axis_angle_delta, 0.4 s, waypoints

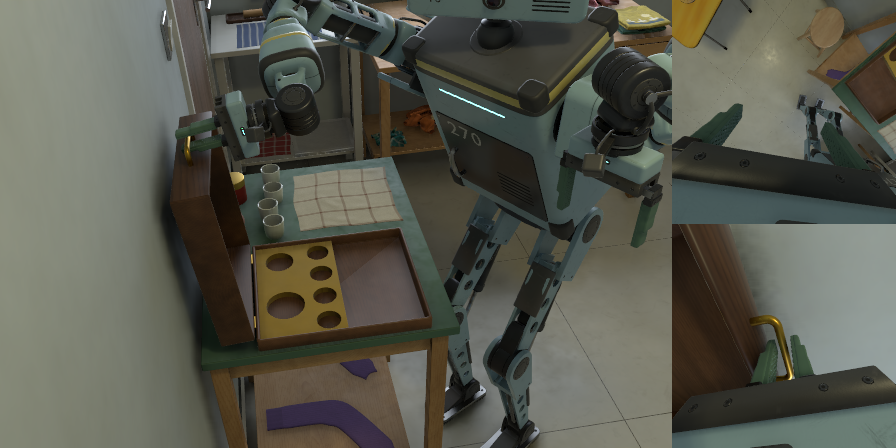R 678 -206 405, 84 -52 -17, 15 -9 99, 20. L 354 416 404, 0 0 -100, 0 -100 0, 110. Base. Camera 1104 802 998, -47 -64 -60, -78 63 -6

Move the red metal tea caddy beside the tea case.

right position: -0.9 0.6 0.1; rotation: -0.12 0.92 -0.36 0.4
left position: 0.0 0.0 0.0
base: 0.0 0.0 0.0
